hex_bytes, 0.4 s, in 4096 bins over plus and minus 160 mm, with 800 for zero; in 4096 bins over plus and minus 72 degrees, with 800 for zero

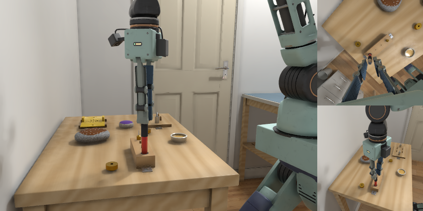R -30 123 580, 1 100 0, 24 0 97, 25. Base. Camera 1091, 0 18 98, 100 -1 0

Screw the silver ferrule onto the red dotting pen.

8008027FB7FF7FF7F4FFF800800800
